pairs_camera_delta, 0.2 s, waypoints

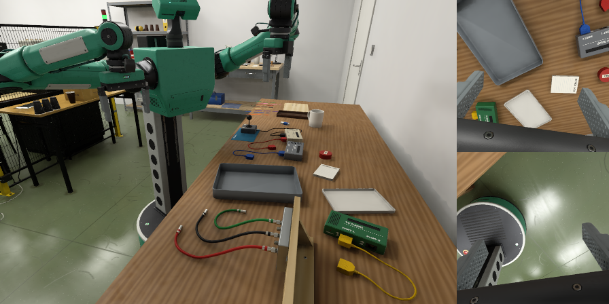R -297 -117 766, 0 91 41, -70 30 -65, 110. L 167 -261 887, 0 91 41, 70 -30 65, 110. Base. Camera 511, 0 -91 -41

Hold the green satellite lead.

R: position x=-1 y=+2 z=-1 rotation rx=+0.1 ry=+0.0 rz=+0.0 | L: position x=-1 y=+1 z=-2 rotation rx=+0.1 ry=+0.0 rz=-0.1 | base forward=+4 left=-22 turn_left=+0.9
